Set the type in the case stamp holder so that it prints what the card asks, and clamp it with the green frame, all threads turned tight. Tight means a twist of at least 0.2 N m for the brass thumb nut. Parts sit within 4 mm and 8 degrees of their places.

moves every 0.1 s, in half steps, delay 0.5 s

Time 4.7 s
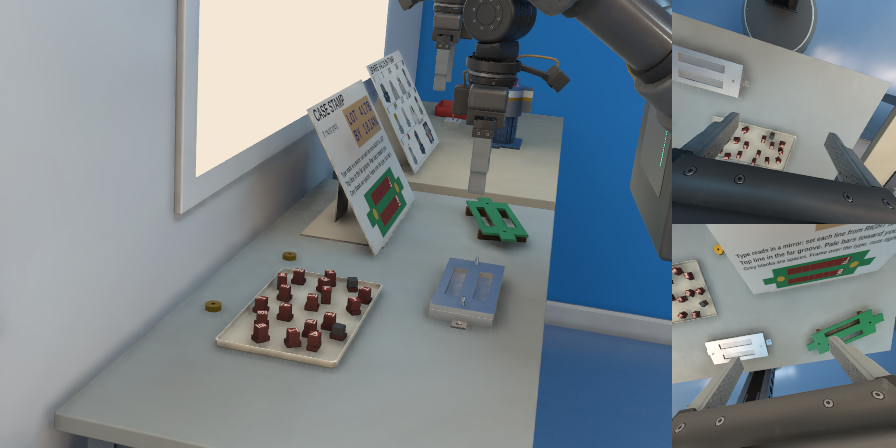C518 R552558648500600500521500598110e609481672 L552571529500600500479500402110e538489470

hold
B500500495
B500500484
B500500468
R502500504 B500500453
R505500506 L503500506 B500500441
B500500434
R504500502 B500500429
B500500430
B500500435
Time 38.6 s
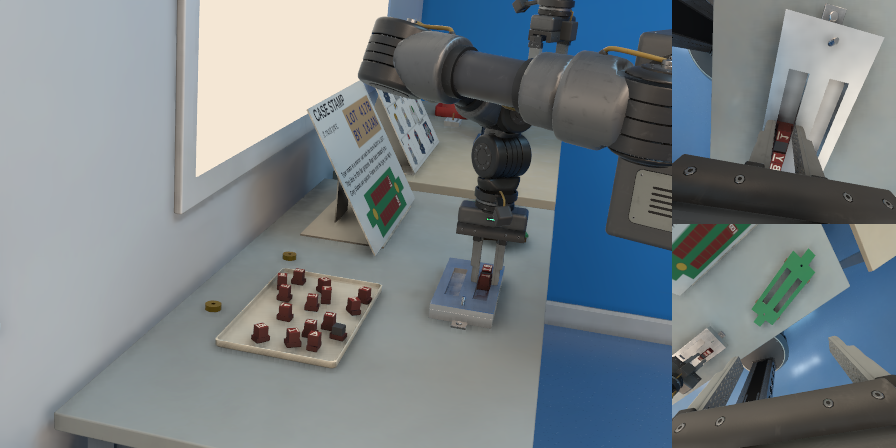C518 R606558678500600500560500580110e668481676 L571628590500600500403500526023e524534561

L352494488500564500500e457478418
L352496490500566500500e466482429
L354498490500566500500e476486442
L352500492502564502500e483488456
L350504490502566502500e491490473
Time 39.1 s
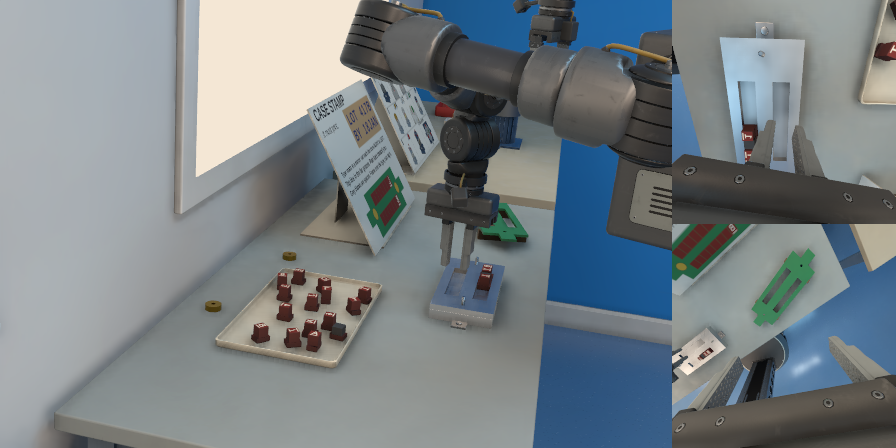C518 R606558678500600500560500580110e669481676 L550624589500600500416500554023e513528546

L352508490500566502500
L358508489500564502500e498512500
L391510494500550502500e496528502
L427514496500532502500e496534504
L466520498500516500500
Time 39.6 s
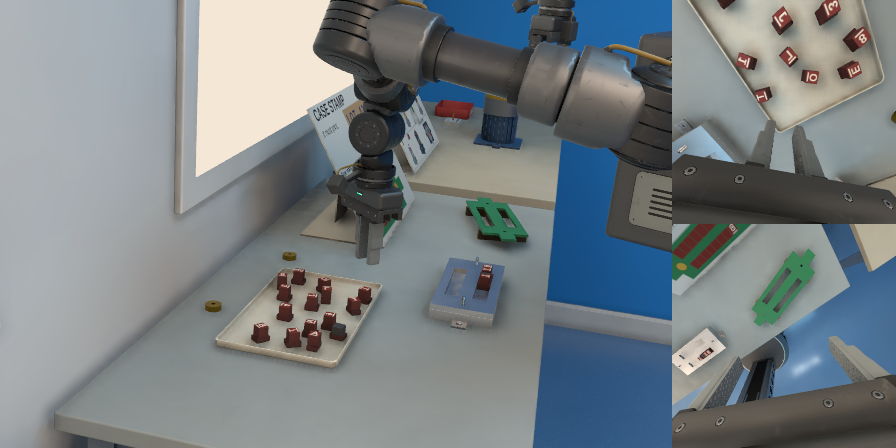C518 R606558678500600500560500580110e669481676 L513624586501600500457500590023e507525532

L490518499
L502512500500502502500
hold
hold
hold
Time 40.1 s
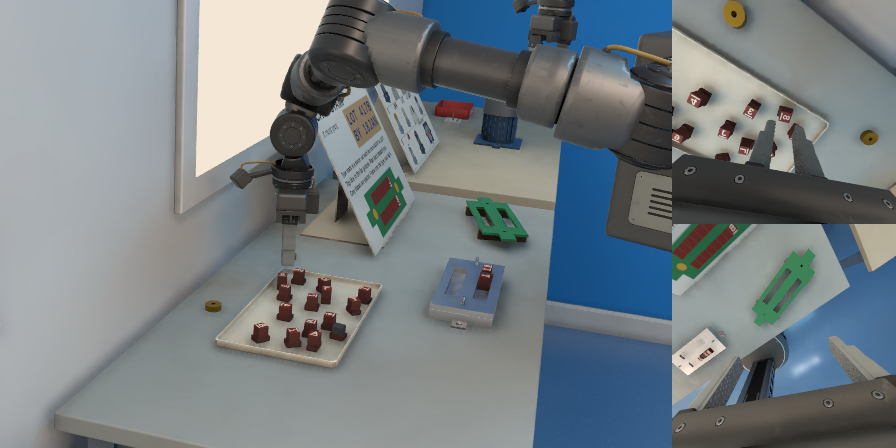C518 R606558678500600500560500580110e669481676 L486626584500600500497500600023e507530533

L500512502500498500500
L502522502
L502528500
L500524500
L500518500
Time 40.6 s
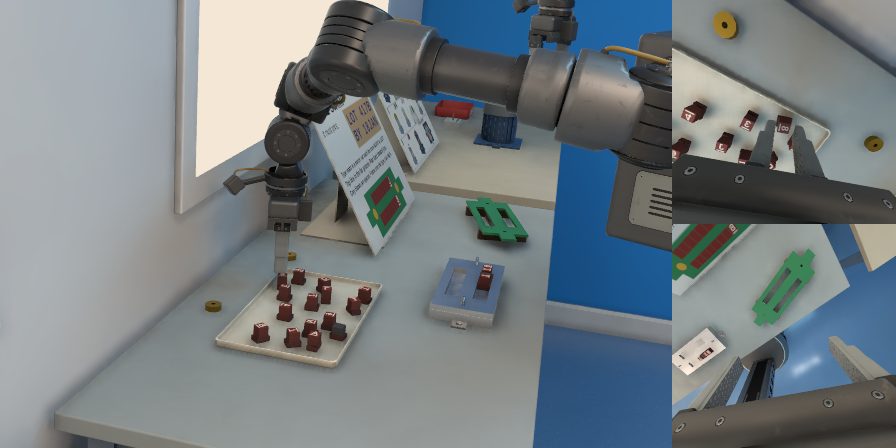C518 R606558678500600500560500580110e669481676 L485628584500600500499500600023e507531533

L500508500500500500487
hold
L500500500
hold
L500496500
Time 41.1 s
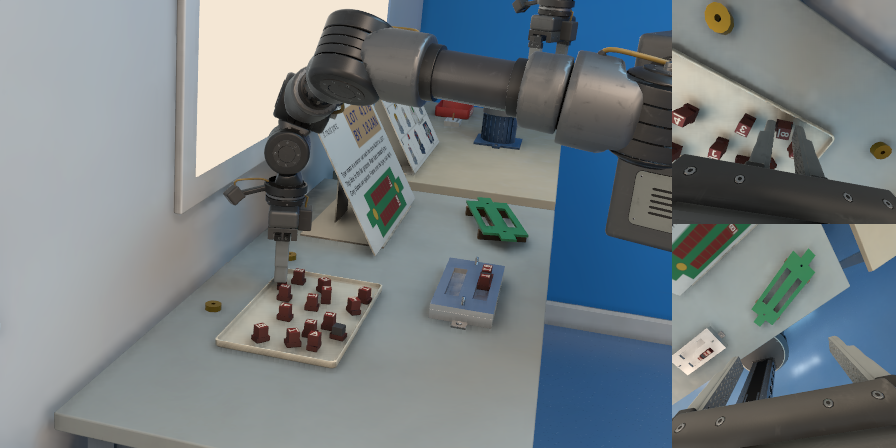C518 R606558678500600500560500580110e669481676 L485633585500600500498500600023e507535534

L500474500
L504450500500498500500
L524442499500490500500
L550452499500478500500
L591464500500460500500
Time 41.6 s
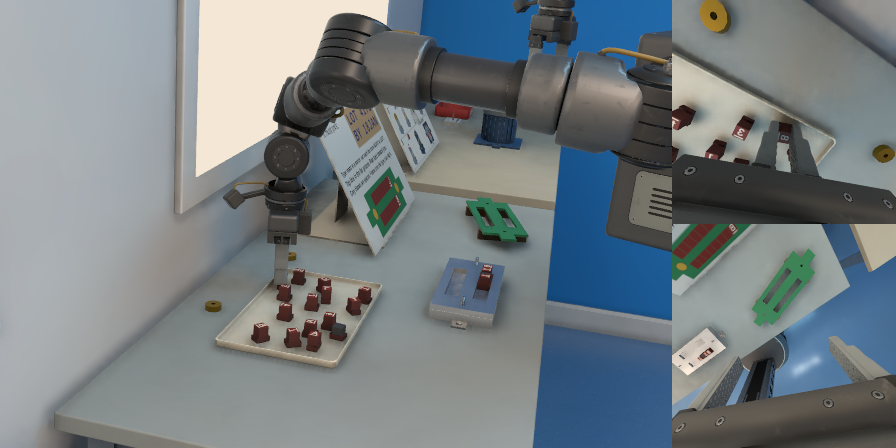C518 R606558678500600500560500580110e669481676 L485634585500600500498500600015e507535534

L623474499500446498500
L641484499500440498500
L647490500500436498500e505496513
L647496500500436498500e516488536
L649500500500436498500e522490550
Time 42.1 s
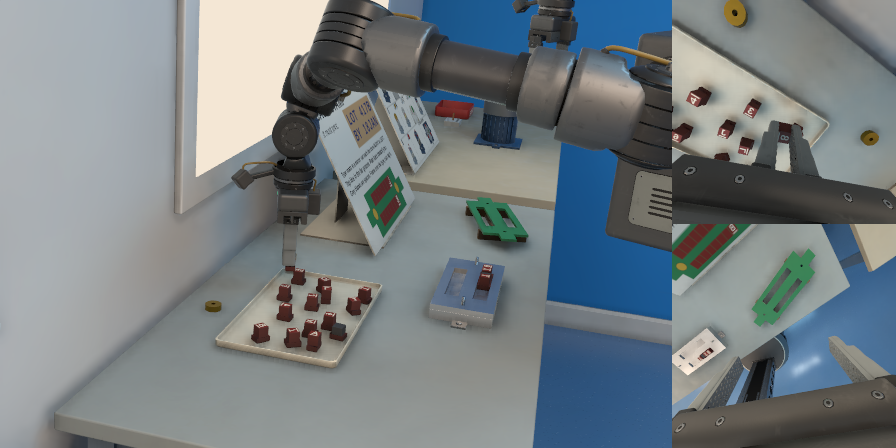C518 R606558678500600500560500580110e669481676 L492623585499600500487500599015e506528530

L647504500500436498500e527496561
L647506500498436498500e539492580
L647506500498436498500e548496589
L643510499500438498500e556510592
L613518500500450498500
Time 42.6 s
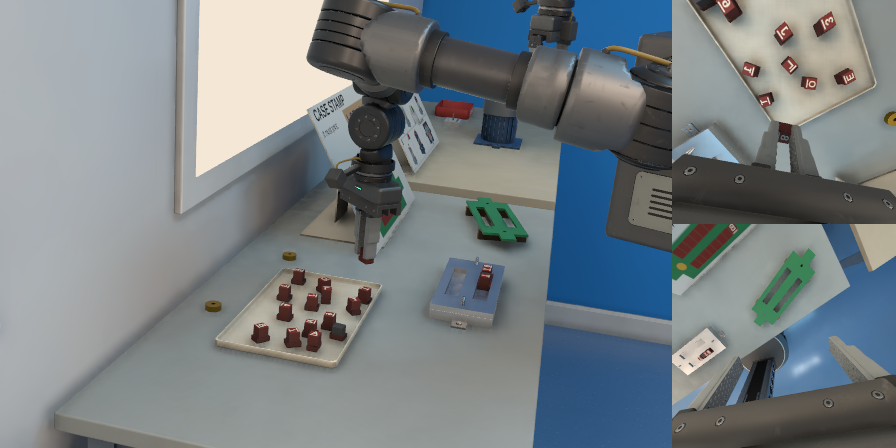C518 R606558678500600500560500580110e669481676 L527620584499600500439499579015e508527534

L578524500500466498500
L540530502500482498500
L515530506
L501520506
L500508502500500500500
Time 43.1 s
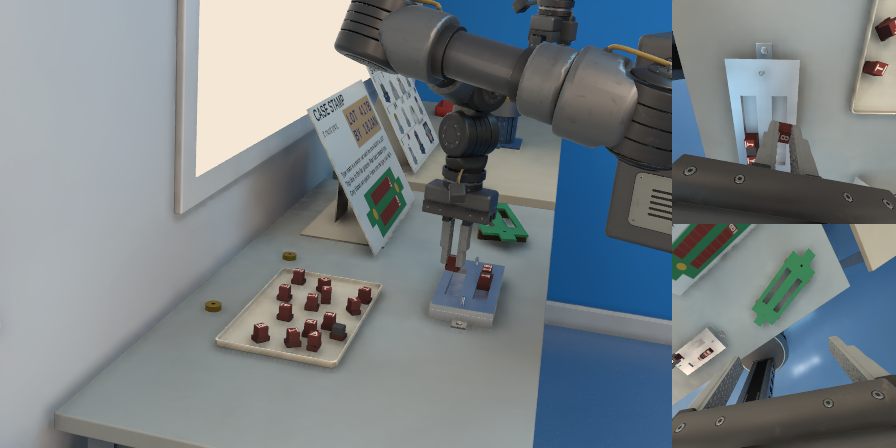C518 R607558678500600500560500580110e669481676 L562622584500600500407499537015e519527554

hold
hold
hold
L498500500
L498502504
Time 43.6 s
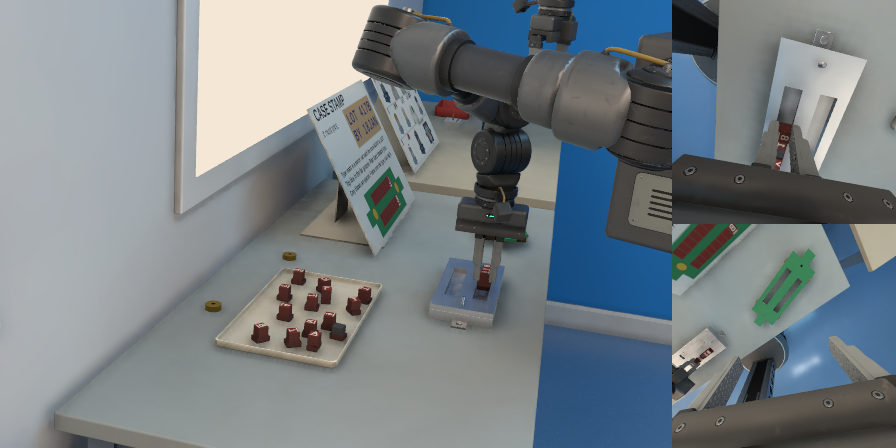C518 R606558678500600500560500580110e669481676 L570628585500600500404500526015e522533559

L501506506
L503508506
L502510502
L500510500
L500510500
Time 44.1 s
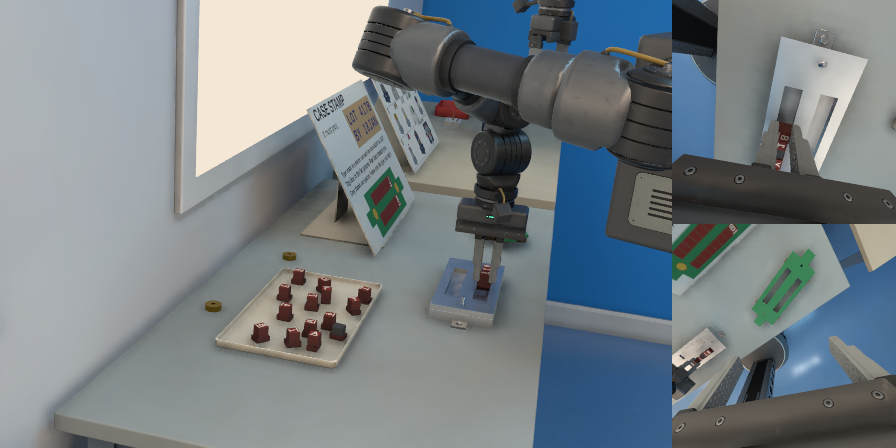C518 R606558678500600500560500580110e669481676 L570628586500600500404500526015e522533559

L498508500
L500506500
hold
hold
L500500500
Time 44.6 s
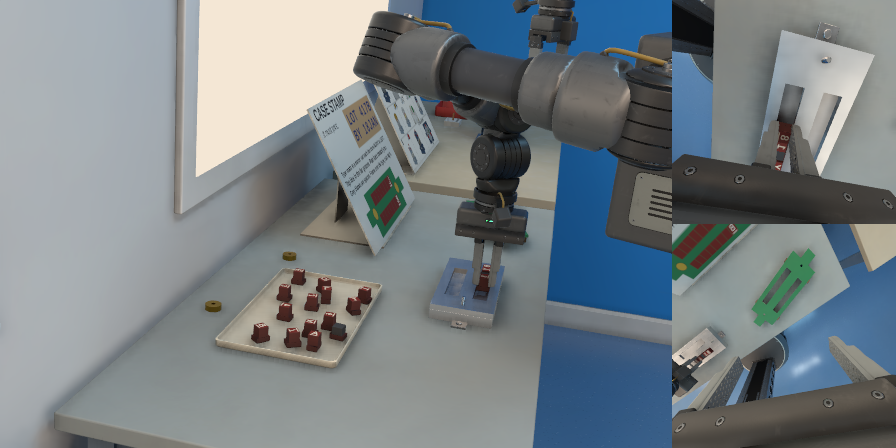C518 R606558678500600500560500580110e669481676 L570631586500600500404500526015e522535560

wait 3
L500500500500500500510
L500500500500500500508
hold
hold
L500492498
L500472498
L492460497
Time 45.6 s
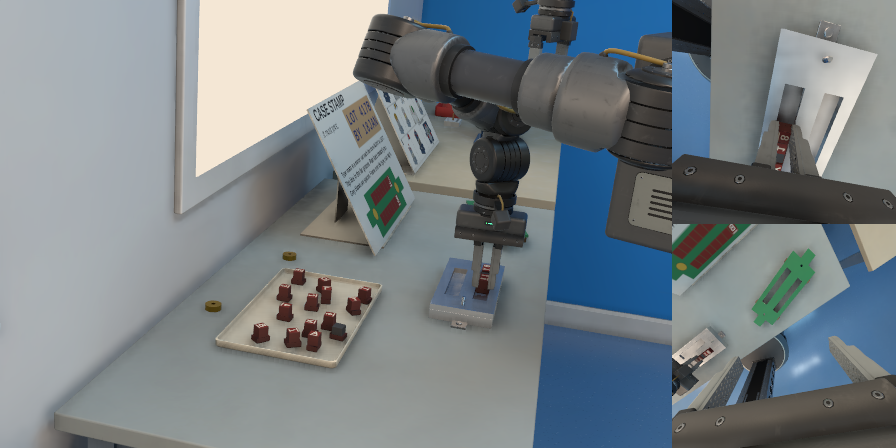C518 R606558678500600500560500580110e669481676 L570631586500600500404500526015e522536560

L471468491500498500500
L438484481500496500500
L396490467500494500500
L364492456500492500500
L352494452500492500500e436484372
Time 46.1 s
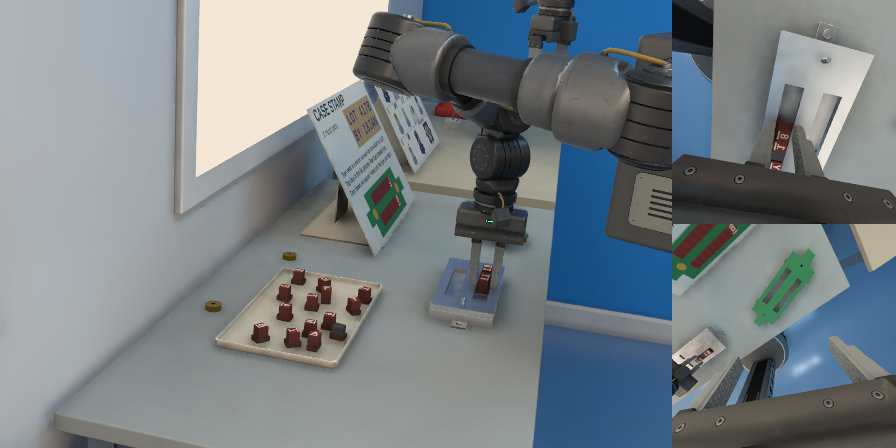C518 R606558678500600500560500580110e669481676 L570628586500600500404500526023e522532559

L352496450500494500500e451486379
L354498452500494500500e464492389
L354502454500492500500e473500400
L352506454500492502500e481502414
L364510456500492502500
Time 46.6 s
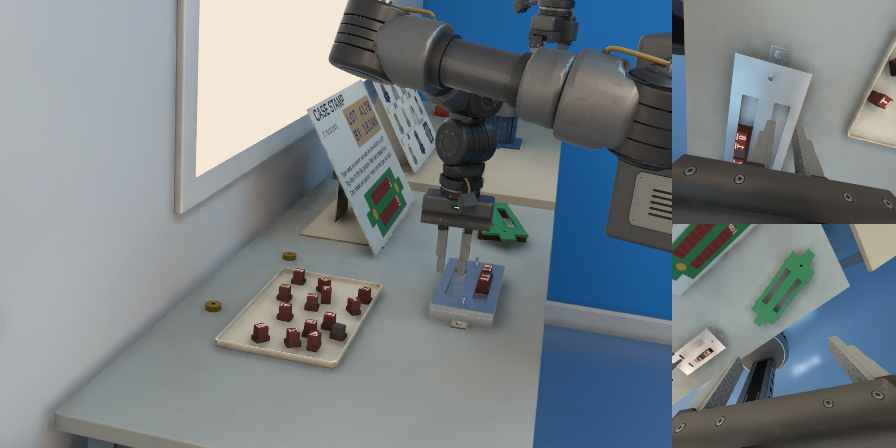C518 R606558678500600500560500580110e669481676 L547624579500600500402500522023e508529536

L396514465
L435516477
L471518491
L492516501
hold
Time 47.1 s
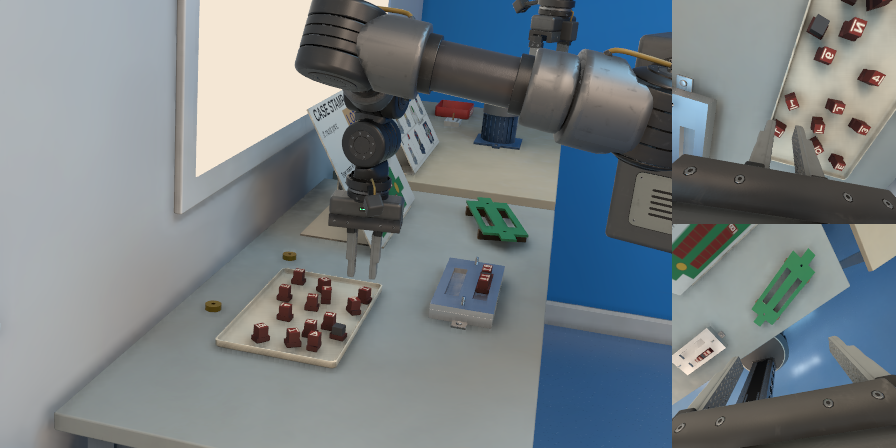C518 R606558678500600500560500580110e669481676 L511624568501600500401501516023e502528512

hold
L502500500500498500500
hold
hold
L500510500
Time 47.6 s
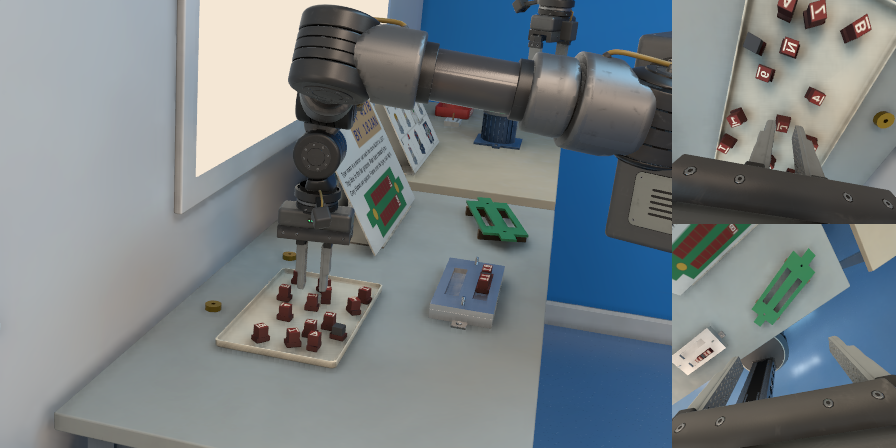C518 R606558678500600500560500580110e669481676 L499628564501600500401500514023e501531509

L500522500
L500528500
L500526500
L502518500
L502508500500500500487
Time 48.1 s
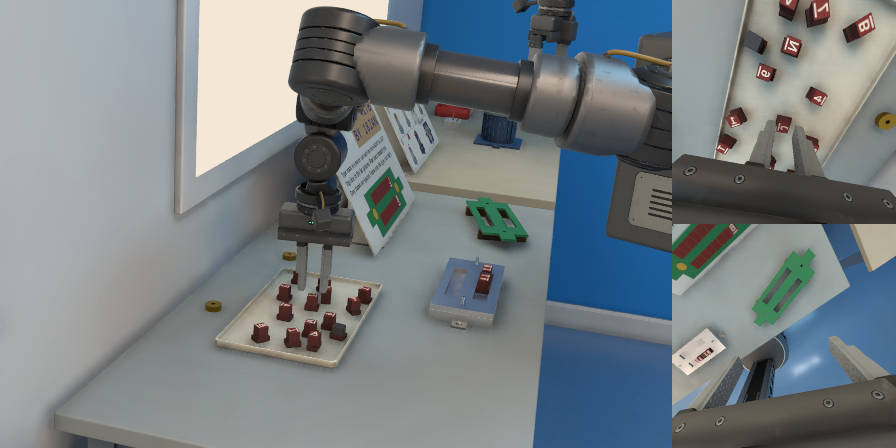C518 R606558678500600500560500580110e669481676 L499628564500600500401500514023e501532509

L500502500
hold
hold
hold
hold
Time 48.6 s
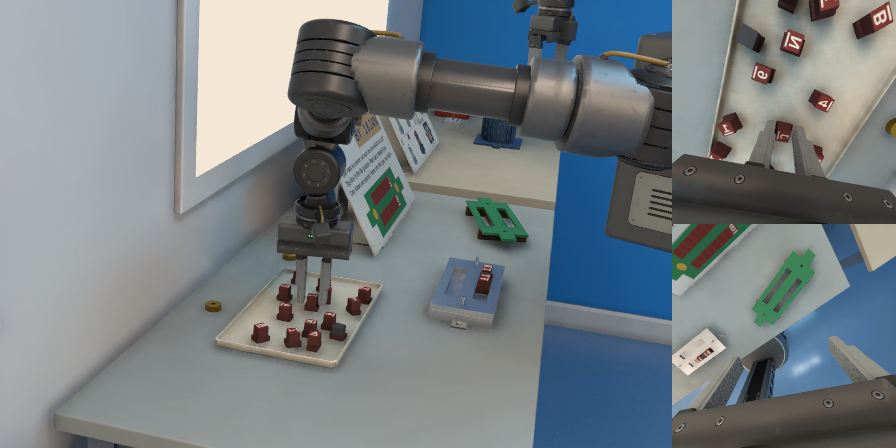C518 R606558678500600500560500580110e669481676 L499634564501600500401501513023e501535510

L500496500
L500474500
L504450500e504460496
L523442506e504456498
L551450510500502500500
L591462522500504500500
L624474531500506500500
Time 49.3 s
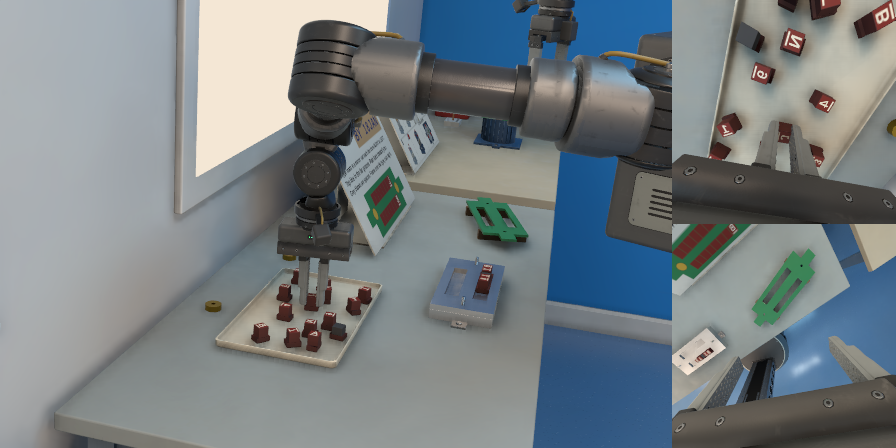C518 R606558678500600500560500580110e669481676 L499634564501600500401501513015e501534510

L643484535498508500500
L645492537498508498500e522494590
L647498534500508498500e529496599
L647502534500508498500e540500612
L647506534500508498500e551506621
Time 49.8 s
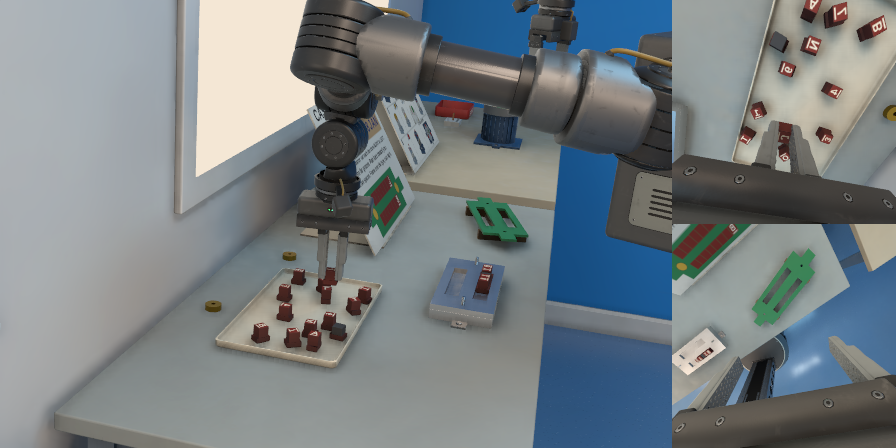C518 R606558678500600500560500580110e669481676 L512622567500600501401500515015e502527514

L640510533500508498500
L613518526500506500500
L576526518500504500500
L540530512
L513530509
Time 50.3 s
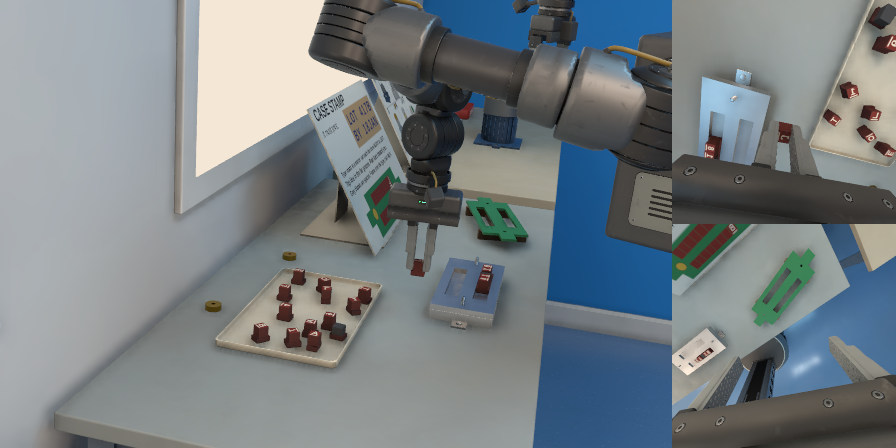C518 R606558678500600500560500580110e669481676 L548621575500600500402500522015e511526540

L500520504
hold
hold
hold
L500500502
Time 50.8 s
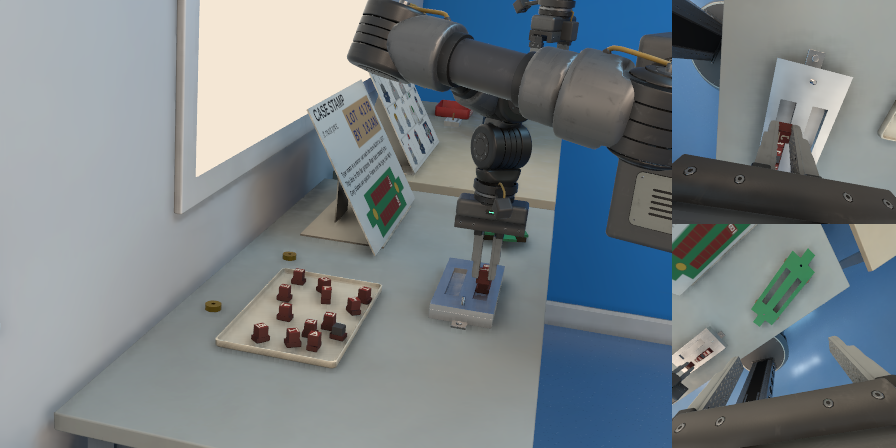C518 R607558678500600500560500580110e669481676 L569626581500600500403500526015e520532557

L501504506
L501506506
L500510504
L500510502
L500510502
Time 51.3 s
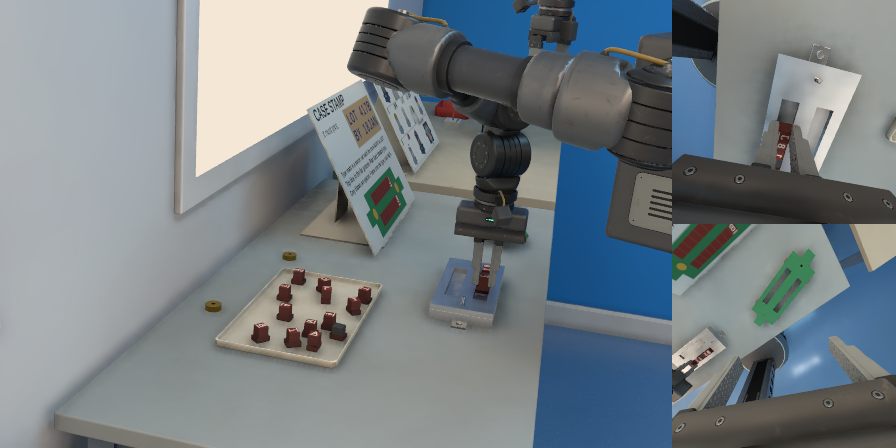C518 R607558678500600500560500580110e669481676 L569628581500600500403500526015e520533557

L500508500
L500506500
L500504500
hold
hold
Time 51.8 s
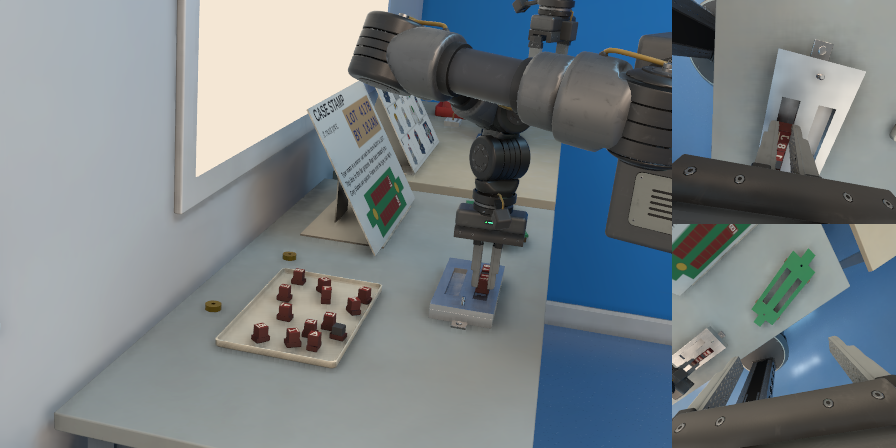C518 R606558678500600500560500580110e669481676 L569630583500600500403500526015e521535557

hold
L500500498500500500510
L500500498500500500508
hold
hold
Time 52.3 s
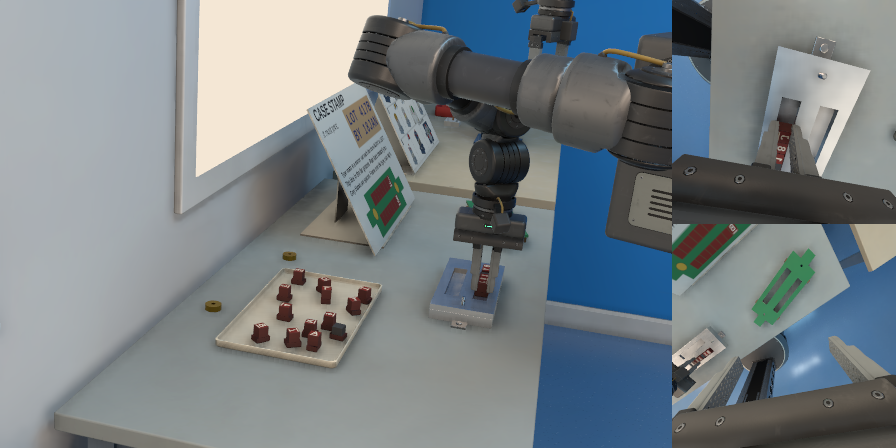C518 R606558678500600500560500580110e669481676 L569631583500600500403500526015e521536558

L500488500
L500468500
L489460493500508500500
L474472479500520500500
L443486456500538500500
L410490433500558500500e439480398
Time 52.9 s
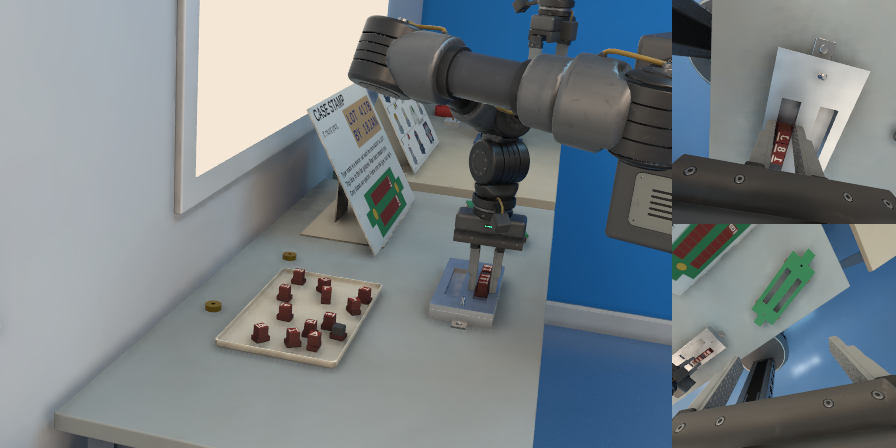C518 R606558678500600500560500580110e669481676 L569631583500600500403500526023e521536557

L388492416500572500500e429480363
L379492409500578500500e433486342
L379496407500580500500e448494339
L381498408500582500500e465494341
L384500410500582500500
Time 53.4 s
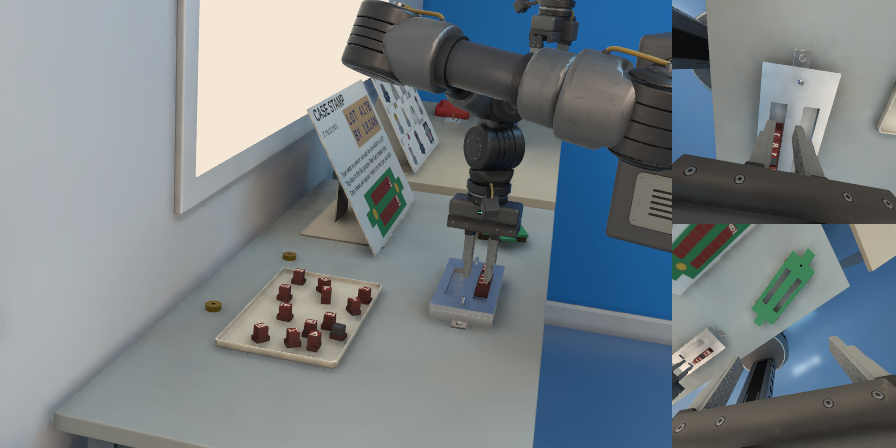C518 R607558678500600500560500580110e669481676 L561625577500600500410500543023e513529545

L382502410500580502500
L380506411500582502500
L379508409500582502500e511504378
L397510421500570500500e514502404
L423512440500554500500e511504436
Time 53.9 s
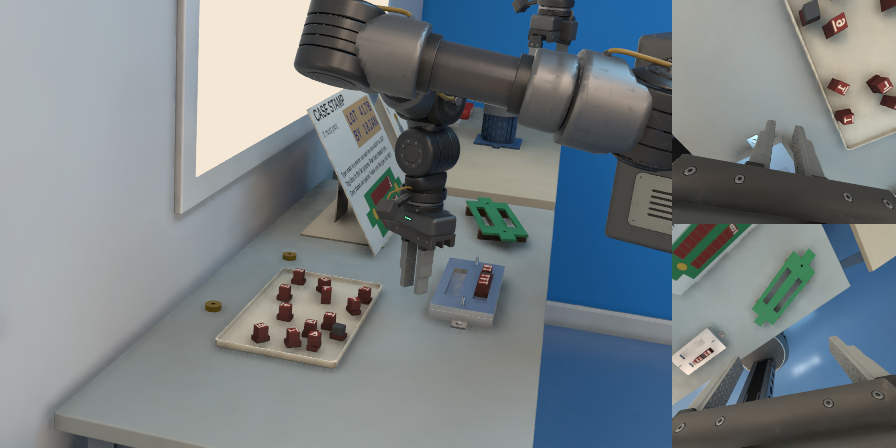C518 R606558678500600500560500580110e669481676 L532623554501600500456500590023e501528505

L454514467500534502500
L481516488
L496516498
hold
hold
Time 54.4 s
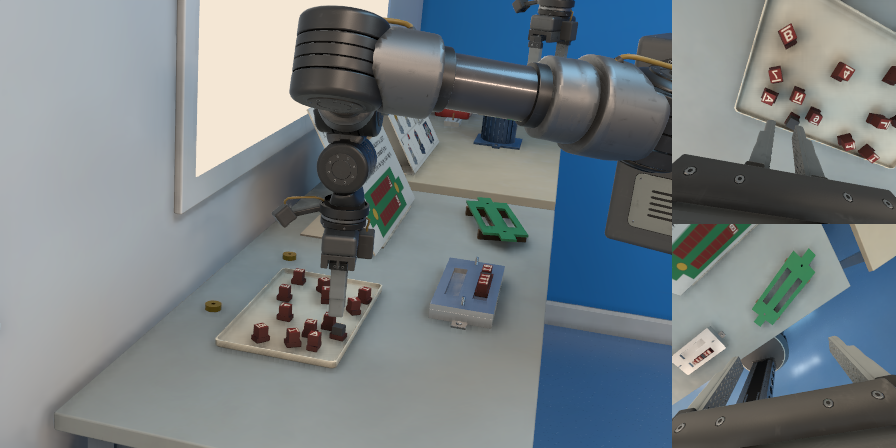C518 R606558678500600500560500580110e669481676 L504625533501600500519499598023e503529478

hold
L502510502
L502522502
L502528500
L500524500
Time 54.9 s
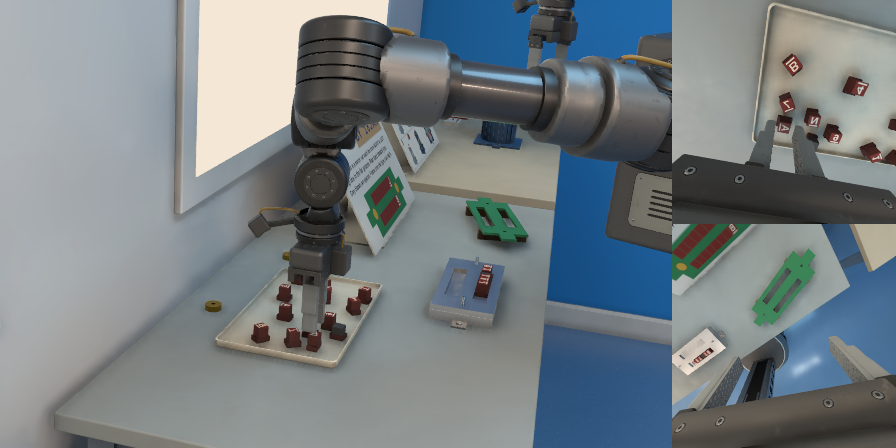C518 R606558678500600500560500580110e669481676 L500628530500600500529500596023e503531476

L500516500
L500510500500498500487
hold
L500500500500500500500
hold
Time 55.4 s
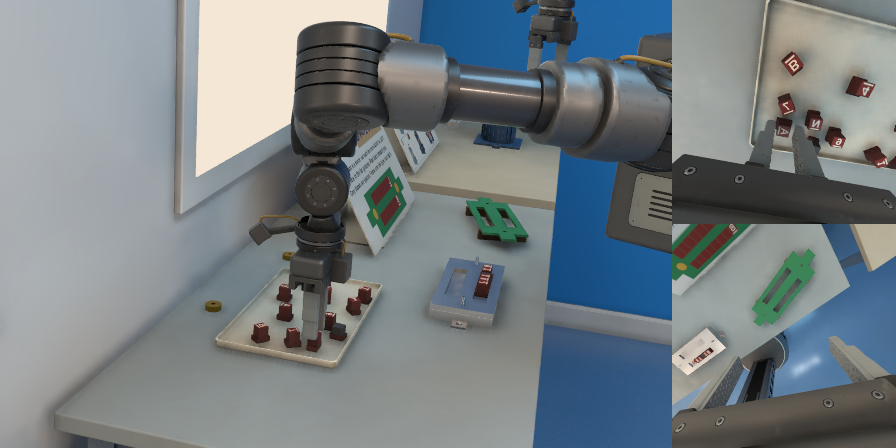C518 R606558678500600500560500580110e669481676 L500632530500600500529500596023e502533478

L500494500
L500474500
L504450502500498500500
L519444512500488500500
L541452526500474500500
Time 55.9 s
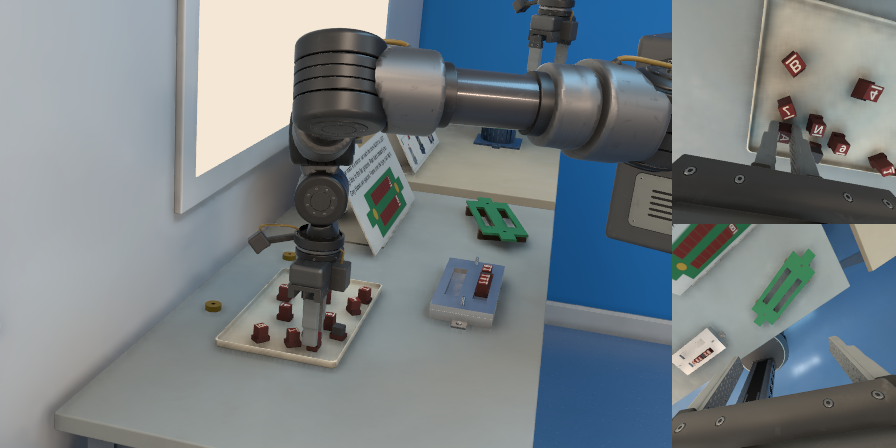C518 R606558678500600500560500580110e669481676 L500634530500600500528500596015e502534478

L572464551498452500500e492474553
L598472570500432498500e491476587
L613484580500424498500
L617492580500420498500
L617498580500420498500
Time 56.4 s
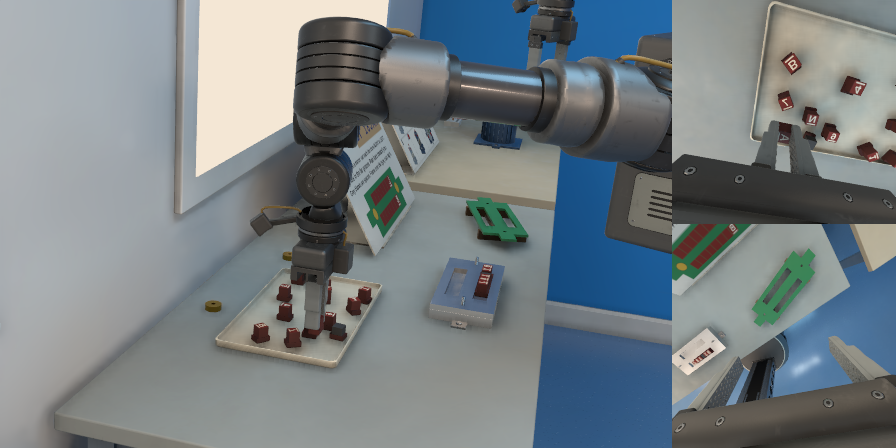C518 R606558678500600500560500580110e669481676 L502625532500600500523500597015e503529478

L617500580500420498500e514494649
L619502580500420500500
L617504578500420500500
L620506582500418500500
L613508576500422498500
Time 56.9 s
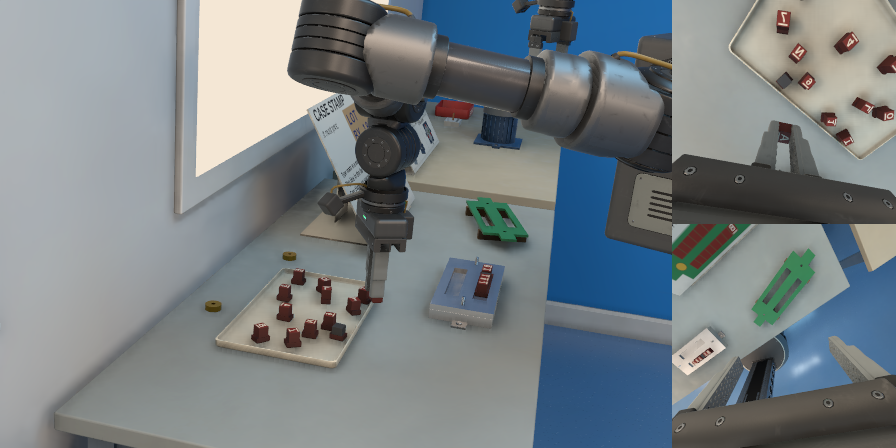C518 R606558678500600500560500580110e669481676 L527620549500600500465500594015e501526505

L589516559500438498500e556514607
L561524542502456498500e544520572
L531530523502476500500
L511530513
L501520506
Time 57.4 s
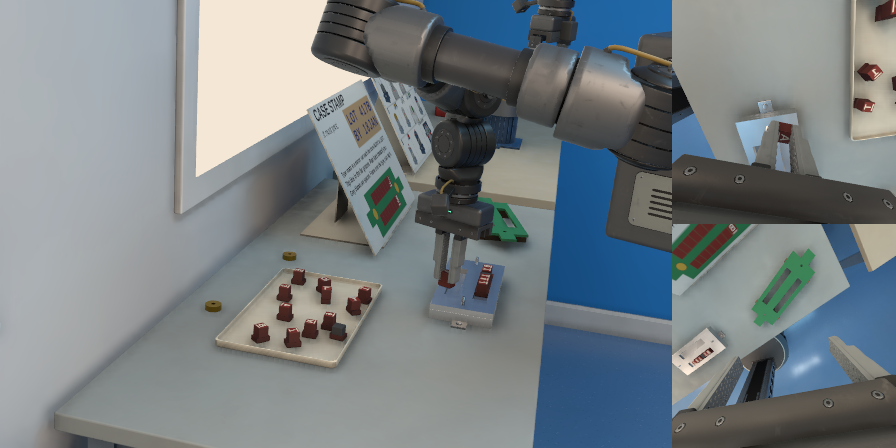C518 R606558678500600500560500580110e668481676 L557621569499600500414499551015e513526544

hold
hold
hold
L500500500
L500502504
